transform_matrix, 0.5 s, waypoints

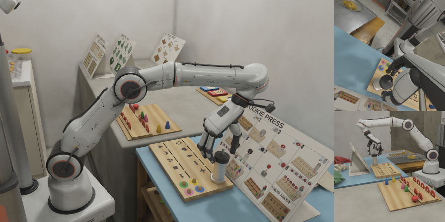R 505 -328 968, 17 -6 -98, -90 39 -18, 66, tips 18 23 176, 34 110 178, 9 111 177, -14 59 84, -31 57 76. Base. Camera -196 -792 1520, 60 67 -44, 76 -65 6
matrix: -0.397 -0.902 0.167 0.505 -0.918 0.393 -0.060 -0.328 -0.011 -0.177 -0.984 0.968; gripper: 0.066; thumb: 0.018 0.023 0.176; index: 0.034 0.110 0.178; middle: 0.009 0.111 0.177; ring: -0.014 0.059 0.084; little: -0.031 0.057 0.076
base: 0.000 0.000 0.000

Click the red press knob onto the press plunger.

matrix: 0.490 -0.858 0.153 0.505 -0.872 -0.481 0.091 -0.328 -0.005 -0.178 -0.984 1.008; thumb: 0.021 0.023 0.176; middle: 0.009 0.110 0.177; ring: -0.014 0.058 0.092; little: -0.030 0.056 0.083
base: 0.000 0.000 0.001
